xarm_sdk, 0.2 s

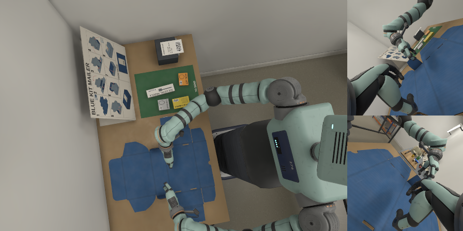R 523 -66 72, 5 3 -100, 7 100 4, 25, tips 14 13 91, 13 66 91, 5 36 62. L 555 79 91, 21 -29 -93, -24 91 -34, 25, tips 13 -13 91, 14 -66 92, 5 -37 62. Base. Camera 516 -92 1209, -5 -15 -99, -98 18 2
right.set_servo_cartesian([523.4, -66.3, 71.9, 177.9, 2.8, 176.2])
right.set_gripper_position(265)
right.move_thumb(13.8, 13.2, 90.7)
right.move_index(13.4, 65.7, 91.3)
right.move_middle(5.4, 36.1, 62.3)
left.set_servo_cartesian([555.0, 78.7, 91.4, -160.1, 6.8, -162.8])
left.set_gripper_position(268)
left.move_thumb(13.2, -13.3, 91.0)
left.move_index(13.6, -65.9, 91.5)
left.move_middle(5.2, -36.6, 62.4)
base.move(0.0, 0.0, 0.0)

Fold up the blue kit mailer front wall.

right.set_servo_cartesian([498.3, -53.5, 47.5, 179.5, 0.0, 179.2])
right.set_gripper_position(262)
right.move_thumb(13.5, 13.3, 91.0)
right.move_index(12.6, 65.5, 91.8)
right.move_middle(5.3, 36.0, 62.3)
left.set_servo_cartesian([529.7, 73.3, 90.2, -156.6, 4.6, -154.9])
left.move_thumb(13.3, -13.4, 91.0)
left.move_index(13.2, -66.2, 91.3)
left.move_middle(5.2, -36.9, 62.8)
base.move(0.0, -0.1, 0.0)
